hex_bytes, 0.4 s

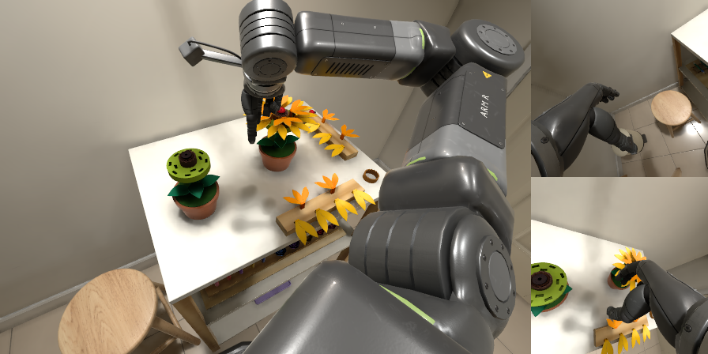R -14 318 423, -4 100 -6, 2 6 100, 55, tips 15 12 124, 24 82 125, 7 81 126, -10 41 66, -22 39 60. L -468 268 3, 0 100 1, 60 0 -80, 96, tips 15 12 123, 21 -106 124, 4 -106 125, -13 -107 122, -28 -104 102. Base. Head -47 46. Camera 1363, 3 75 67, 100 -4 0

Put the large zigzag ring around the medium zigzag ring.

37D91B87C7947DA69A6D78008008008008008008008008008008008008008008008048047FE800800800000800800800800800800800800800800800800800800800800800800800800
